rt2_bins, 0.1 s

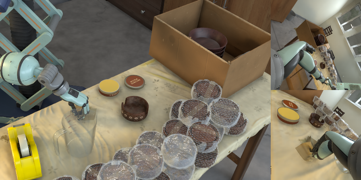R 424 -606 16, 3 0 -100, 100 -4 3, 4, tips 15 35 125, 22 53 126, 4 54 126, -13 53 122. L 441 46 364, 5 -99 -12, -92 -10 39, 96, tips 15 12 123, 21 -106 124, 4 -106 125, -13 -107 122. Camera 630 -1626 1061, 0 75 -66, 99 7 9

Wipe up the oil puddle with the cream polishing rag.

0 128 128 128 128 128 128 255 128 128 128 127 127 128 128 127 128 128 126 128 128 128 128 128 128 128 0 128 128 128 128 128 128 128 128 128 128 128 128
